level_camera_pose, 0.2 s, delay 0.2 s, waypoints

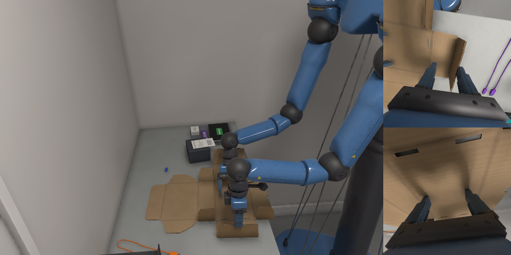R 105 866 955, -1 92 -38, 100 0 -3, 84. L 103 800 751, 0 100 4, -3 4 -100, 51. Base. Camera 885, -4 49 87, 100 8 0
R526717489499592462600500497084 L526700438500600504497504400051 B500500500

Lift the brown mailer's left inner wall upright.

R527720489499593463600500497085 L526705435480598502497501400004 B499500500
